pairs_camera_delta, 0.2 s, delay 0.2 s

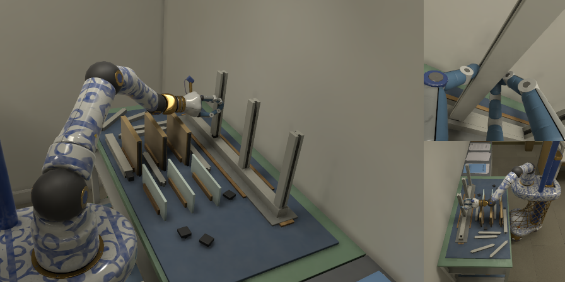R 28 -137 1434, 89 -4 46, 42 48 -77, 15, tips 0 -32 146, 4 5 146, -6 5 147. Base. Camera 818, 9 -85 -51

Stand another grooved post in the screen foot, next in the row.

position x=-1 y=+8 z=+4 grip=+14 thumb thumb_x=+0 thumb_y=+32 thumb_z=-15 index index_x=-32 index_y=-22 index_z=-36 middle middle_x=+35 middle_y=-22 middle_z=-37 | base forward=+0 left=+0 turn_left=+0.0
